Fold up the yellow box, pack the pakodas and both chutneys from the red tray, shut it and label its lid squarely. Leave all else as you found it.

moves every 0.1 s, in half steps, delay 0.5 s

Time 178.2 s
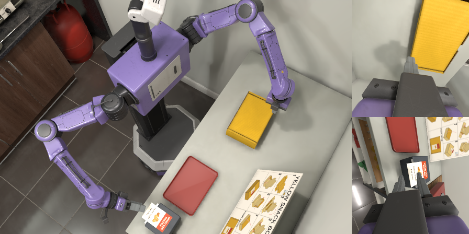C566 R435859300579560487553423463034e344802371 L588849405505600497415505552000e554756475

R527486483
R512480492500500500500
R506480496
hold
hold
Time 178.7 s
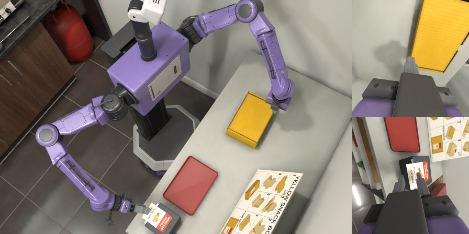C566 R439863297579561487553423464028e346802367 L588849405505600497415505552000e554756475

hold
R503500499500500500471
hold
hold
hold
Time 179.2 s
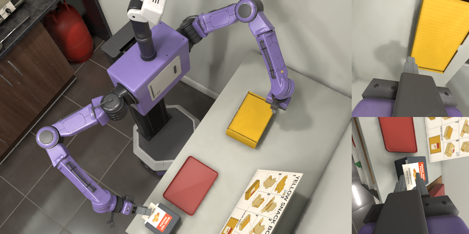C566 R441860296578561487553424463029e347801364 L588849405505600497415505552000e554756475

hold
hold
R500494500
R499484502
R494464504
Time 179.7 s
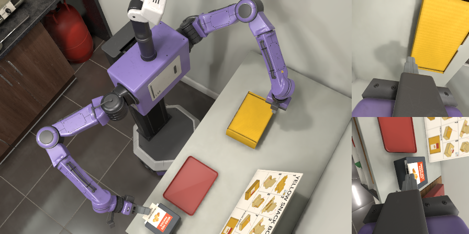C566 R442860296578561488553424464000e347801364 L588849405505600497415505552000e554756475

R490446509
R485428511
R485416511
R488414508e490480524 Le499500502
R501422509
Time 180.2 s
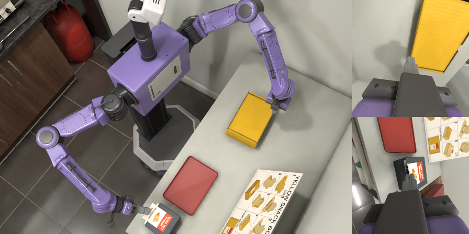C566 R442858296578561488553424463000e347801364 L588849405505600497415505552000e554756475

R534444527
R573466548499498497500
R607486559
R628496561
R636500558497498497500
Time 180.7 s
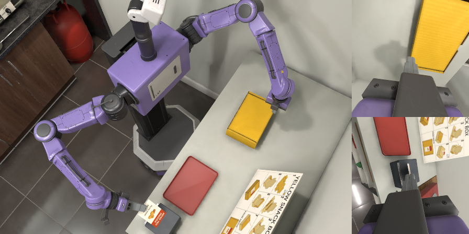C566 R439845297578561487553424464000e345799369 L588849405505600497415505552000e554756475

R639502555
R639502555498498495500
R641502556
R639502562498498495500
R637502567
